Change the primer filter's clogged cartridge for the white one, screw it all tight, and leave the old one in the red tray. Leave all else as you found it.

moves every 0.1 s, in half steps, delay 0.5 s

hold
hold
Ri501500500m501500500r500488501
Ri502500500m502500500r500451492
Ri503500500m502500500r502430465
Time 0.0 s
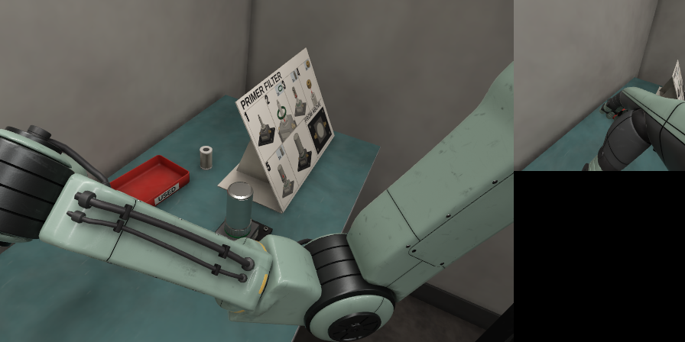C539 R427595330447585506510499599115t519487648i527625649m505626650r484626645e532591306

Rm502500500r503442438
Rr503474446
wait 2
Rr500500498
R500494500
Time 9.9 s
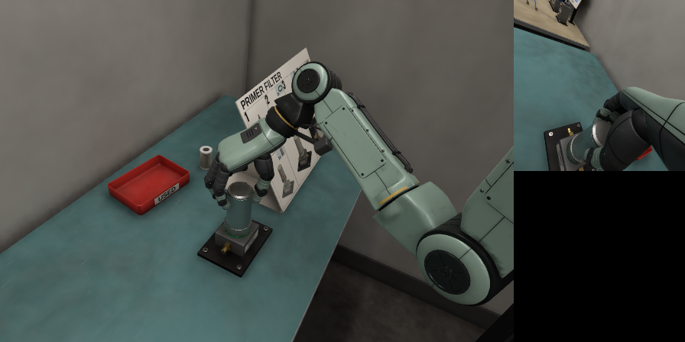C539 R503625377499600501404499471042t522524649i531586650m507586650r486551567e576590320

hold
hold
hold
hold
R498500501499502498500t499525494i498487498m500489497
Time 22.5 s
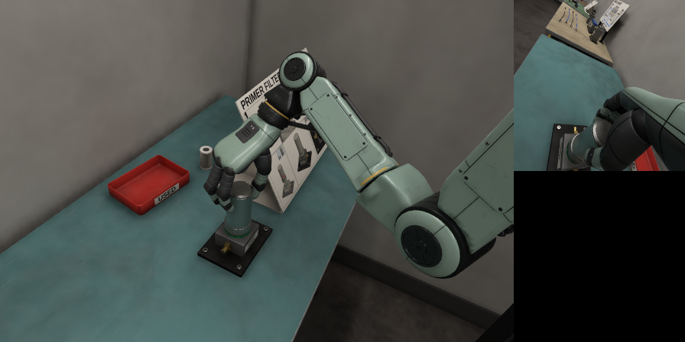C539 R503624377500600500416500445042t521525649i531587650m507587649r486551568e571589327

R498500500500502500500t501500500i500501500m499500500
R498500500500504500500t501500500
R500500500499504498500t500501500i500501500m499501500
R500500500499506498500t500501500i500501500m500501500
R500500500500520500500t500498500i500504500m500504500
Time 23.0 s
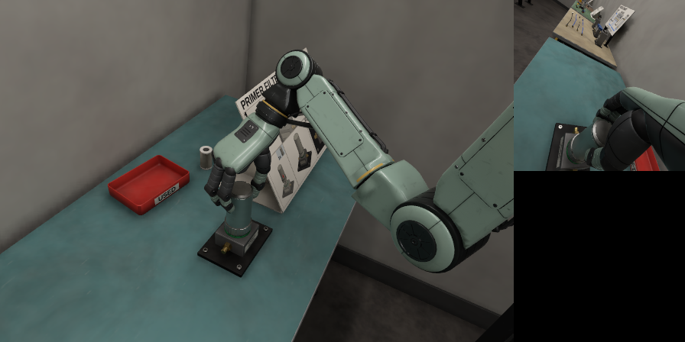C539 R503624377500600500418500443043t520525649i531587650m508587650r486551568e570588329

R500502498500554500500t500495499i499506500m501505500r500498504
R500500498500578500500t499496499i499504500r500497507
R501498496500582500500t499499500i500501500m501501500r500497508
R500500498502580500500i500499500r500499507
R500500500502572500500t500502500
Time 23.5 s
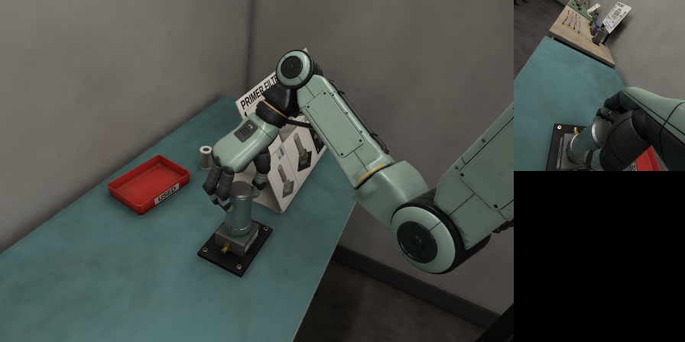C539 R502624378500600500415500448048t521522649i532589650m507589650r486551568e571588328

R500500500502564500500r500500503
R500500500502562500500
R500500500502560500500
R500500500502556500500
R498500500502556500500
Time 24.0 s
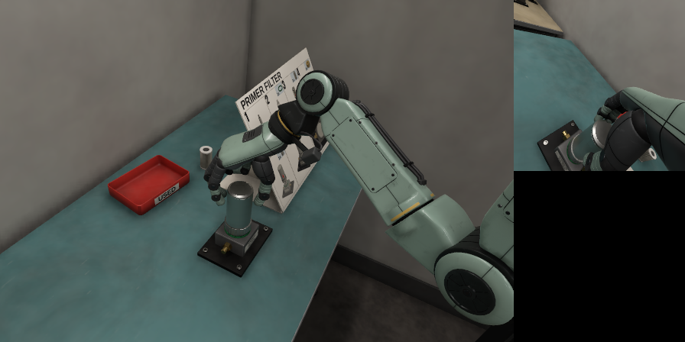C539 R503625377501600499401501516055t520518649i531593650m508593650r486548578e581590313

R498500500500556500500
R500500500500556500500
R500500500500556500500
R499500498500558498500
R498500500500562498500
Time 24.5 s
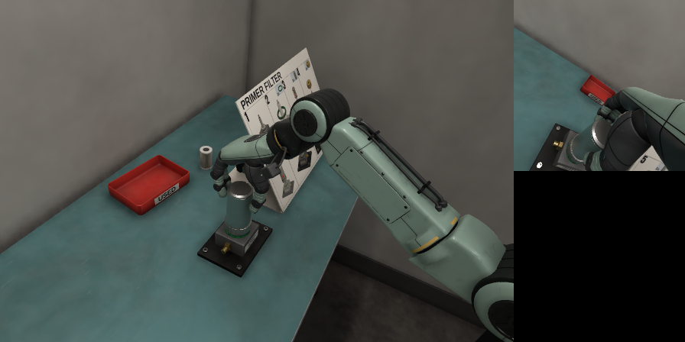C539 R503624377500600500426500567054t520520648i531593650m508593650r486548580e589590305

R500500500500566498500
R500500500500572498500
R498500500498578500500
R498500500498566500500
R500500500499534498500
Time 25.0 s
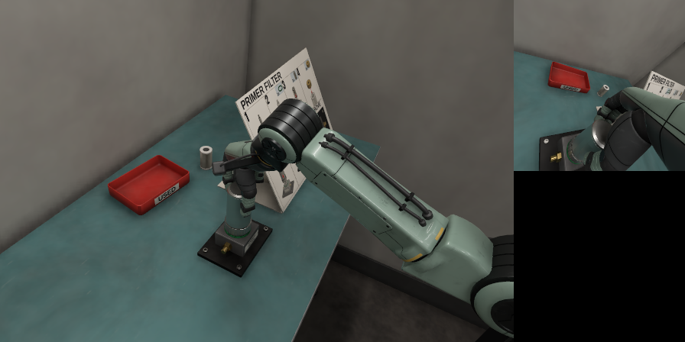C539 R503624377500600500473500596054t520520648i531593650m508593650r486548580e588590308

R500500500
hold
hold
R500500500500498500500t500502500i500497500m500497500
R500502500500496500500t500504500i500495500m500495500
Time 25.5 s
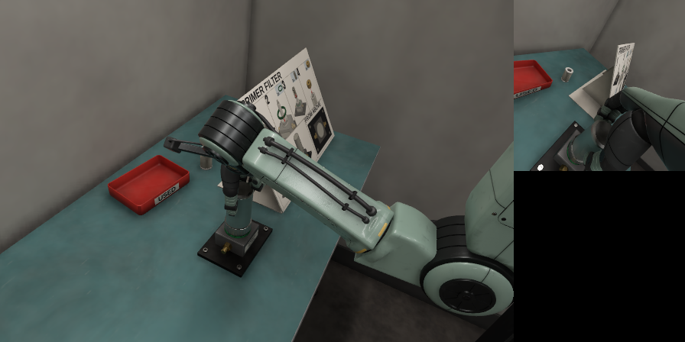C539 R502624377499600501536500593054t520520648i531593650m508593650r486548580e574590315

Rm500495500
R500500500500498500500t499499500i500495500m500495500
R500498500500496500500i500495500m500499500
R500500498500490500500t500508499i499497499m500496498
R500500498500462500500t502525495i499490498m500489496r500501497
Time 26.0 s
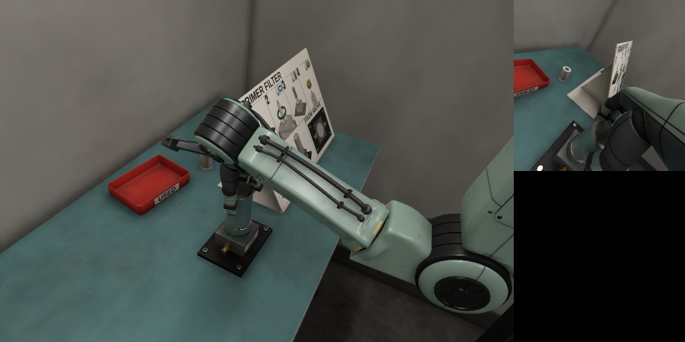C539 R503624377500600500536500593051t520521648i531591650m508591650r486548580e573590316

R500500498500432500500t503540488i498482495m499481493r500500496
R500498498500424500500t504542487i498479495m499480493
R500498500500428502500t503542486i498478494m500478492r500500497
R502498500500432502500r500500497
R500498500501438502500i497478494r500500497
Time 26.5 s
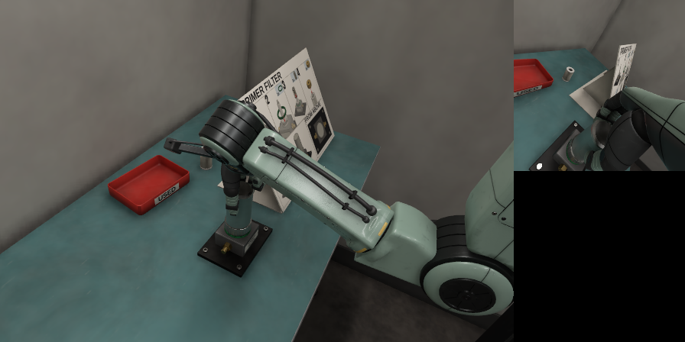C539 R503625377500600500527500596045t520523648i531587650m508587649r486548580e574590315

R500498500501444502500r500501497
R500498500501444502500r500501497
R500500500500444502500
R500500500500444500500r500501497
R500498500500444500500
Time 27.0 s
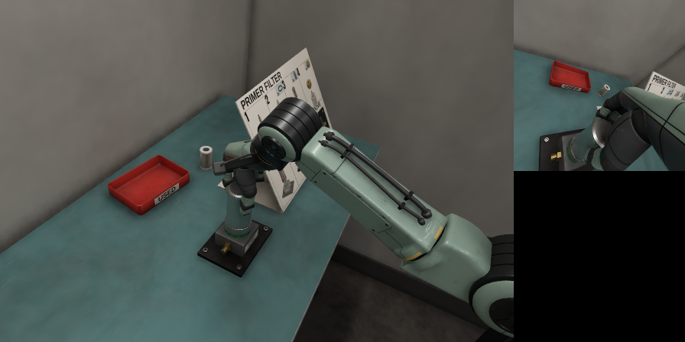C539 R503625377501600499460501592042t520525648i532586650m508587649r486548574e588590308

R500498500500444500500
R500500500500440502500r500502499
R500500500500438502500
R500500500500434500500
R500500500500426500500
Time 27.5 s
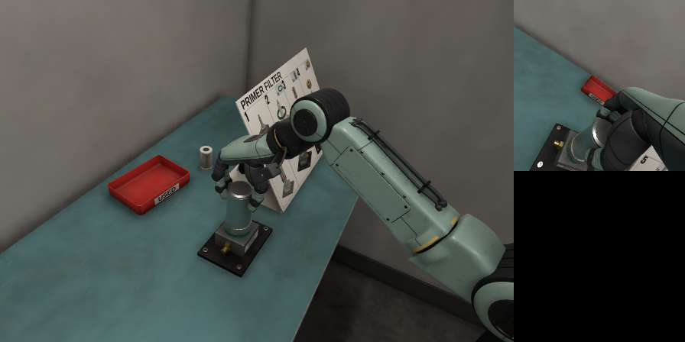C539 R503624377501600499419501558042t520525648i531586650m508587649r486550569e589590305

R500500500500420500500
R500500500500414500500
R500498500498420500500
R500498500498454500500
hold
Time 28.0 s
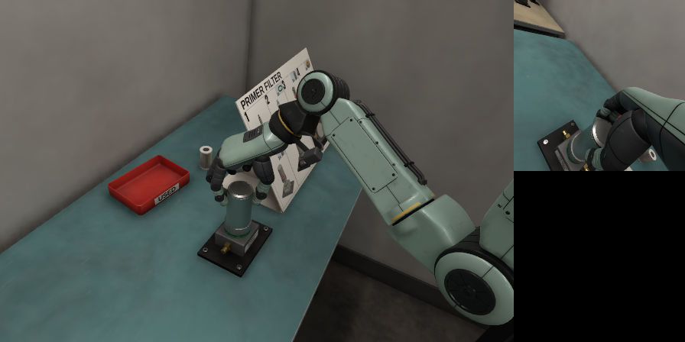C539 R503624377500600500400500501042t519525648i531586650m508587649r486552568e581590312

hold
hold
hold
Rt502528493i498486497m499486496
R500500500500502500500t500507499i500497499m500496499
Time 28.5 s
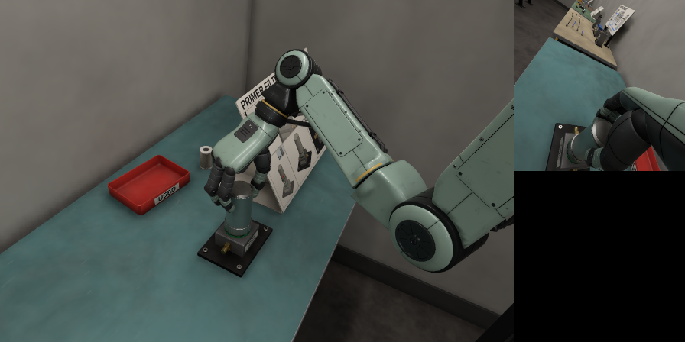C539 R503624377500600500418500443042t520525648i531586650m508587649r486552568e570588329

Rt500499500i500501500m501500500
R500500500500504500500m500501500
R500500500500508500500
R500500500500516500500t500500499i500501500m500501500
R500500498500544500500t500497500i500504500m500503500
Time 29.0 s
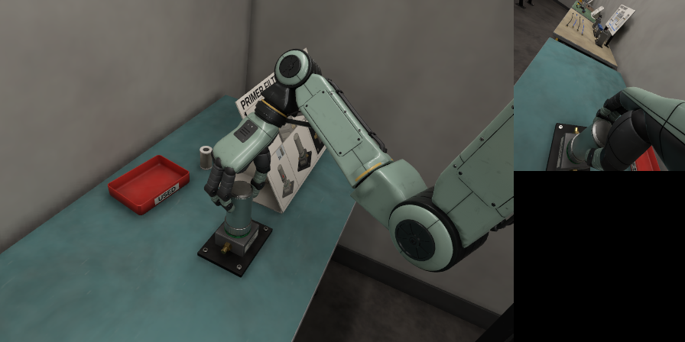C539 R503624377500600500418500443043t520525648i531587650m508587650r486552568e570588329

R500500498500574500500t501495500i499506500m500505500r500498504
R502500499500584502500r500499506
R500500498501580502500t500499500i500501500m500501500r500499506
R500500498502574500500t500501500i500499500r500499506
R500500500502566500500t500502500r500498505
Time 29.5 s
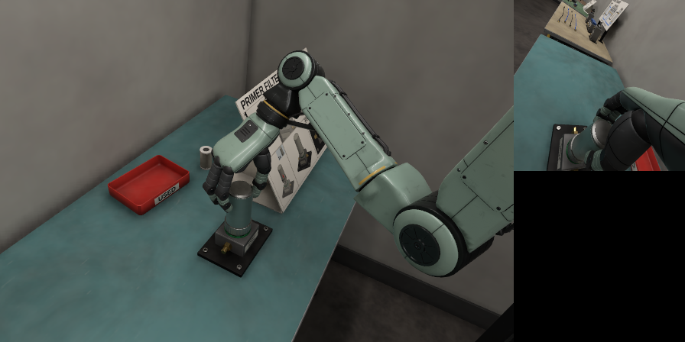C539 R503624378501600500411501454048t519521648i531589650m508589650r486552568e571589327

R498500500502562500500i500499500r500498504
R500500500502560500500r500499503
R500498500502558500500
R500498498502556500500
R499500498502554500500
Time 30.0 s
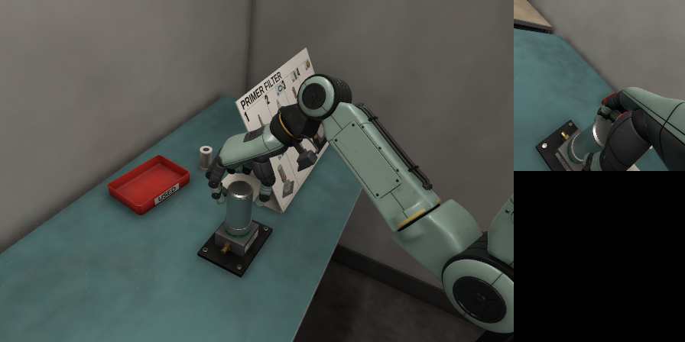C539 R503624377500600499403501525055t520518648i531593650m508593650r486550576e582590310

R498502500500554498500
R500500500500556498500
R500500500500558500500
R498500500500562500500
R498500500500566498500
